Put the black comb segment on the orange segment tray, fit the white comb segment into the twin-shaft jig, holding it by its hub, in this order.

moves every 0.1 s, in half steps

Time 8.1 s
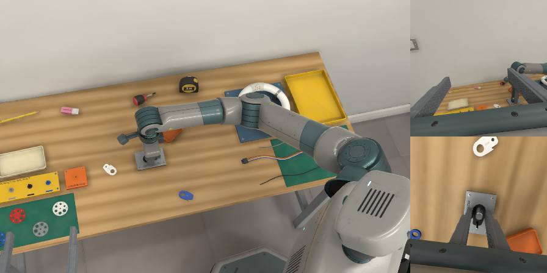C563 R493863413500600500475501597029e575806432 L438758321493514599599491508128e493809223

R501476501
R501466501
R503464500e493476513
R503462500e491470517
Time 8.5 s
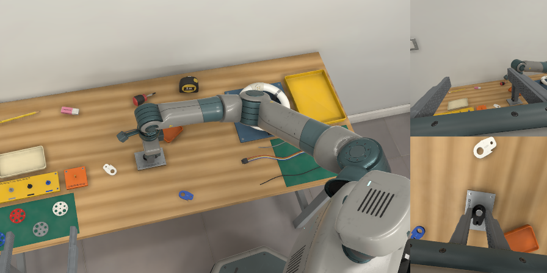C563 R493858413500600499476501597029e575804433 L438758321493514599599491508128e493809223

R503462500501500501500e491466520
R503456500e490458524
R504450504500498500500e491450528
R509446524500488500500
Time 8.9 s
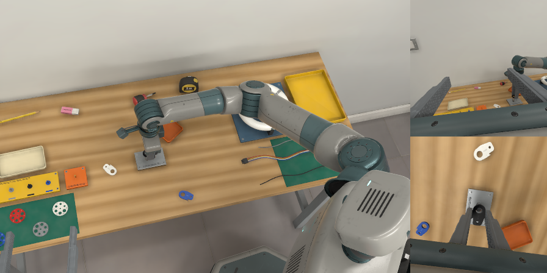C563 R493851414500600500475500597029e574798437 L438758321493513599599491508128e494809223

R520454547500476500500
R531470570499464499500
R535488583500458500500
R537500589499454499500
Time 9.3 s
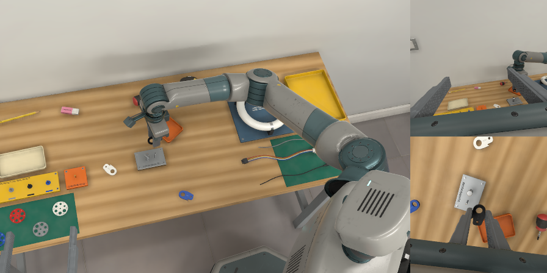C563 R497846425500600500456500590029e578791444 L438758321493513599599491508128e494809223

R536504590500454500500
R536508590500454500500
R536514587500456500500
R532532574500462500500
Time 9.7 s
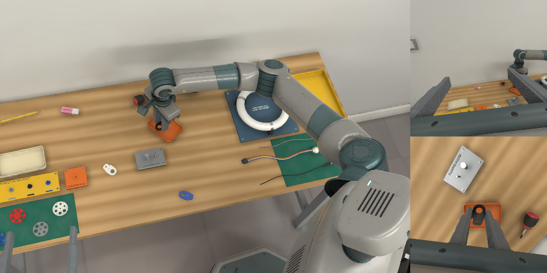C563 R502848440500600500434500575029e586787450 L438758321493514599599491508128e494809223

R524546557500470500500
R515556533501482501500
R507554516
R504538504
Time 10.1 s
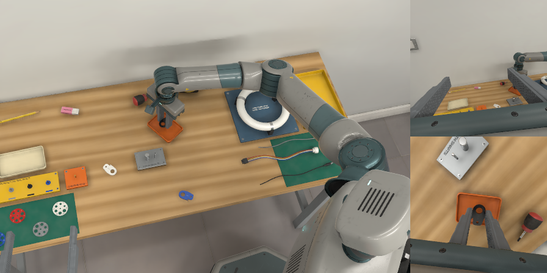C563 R505857446500600500427500568029e590789451 L438758321493514599599491508128e494809223

hold
hold
hold
R503514497499500499500
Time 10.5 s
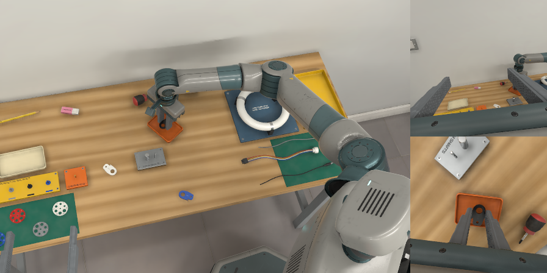C563 R505859446500600500427500568029e590790451 L438758321493514599599492508128e494809223

R503528497
R503536497
R501530499499500501500
hold
